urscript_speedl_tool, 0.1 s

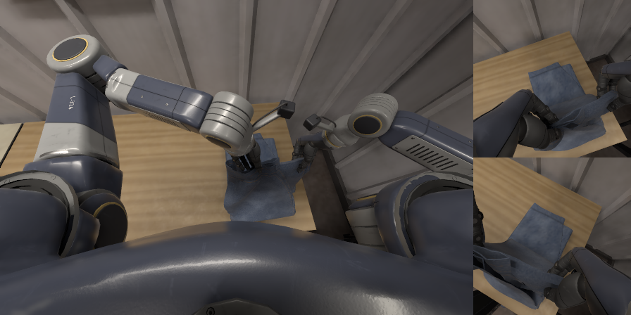R 195 475 182, -20 81 -55, -15 53 83, 5, tips 12 33 125, 22 53 126, 3 54 127, -13 49 122, -28 49 109. L 60 422 163, 39 82 -41, 18 -50 -85, 4, tips 14 -34 126, 21 -51 126, 4 -53 127, -13 -48 122, -28 -49 110. Base. Head 0 66. Camera 1567, 0 91 41, 100 0 0

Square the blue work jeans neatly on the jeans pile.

speedl(in_tool([-0.013, 0.061, 0.011, -0.05, 0.06, 0.06]), a=5) # right
rq_move(255) # right
set_thumb([0.000, 0.000, 0.000]) # right
set_index([0.000, 0.000, 0.000]) # right
set_middle([0.000, 0.000, 0.000]) # right
set_ring([0.000, 0.000, 0.000]) # right
set_little([0.000, 0.000, 0.000]) # right
speedl(in_tool([0.011, -0.074, 0.011, -0.02, -0.03, 0.01]), a=5) # left
rq_move(255) # left
set_thumb([0.000, 0.000, 0.000]) # left
set_index([0.000, 0.000, 0.000]) # left
set_middle([0.000, 0.000, 0.000]) # left
set_ring([0.000, 0.000, 0.000]) # left
set_little([0.000, 0.000, 0.000]) # left
set_base([0.000, 0.000, 0.00])
set_head([0.00, 0.00])
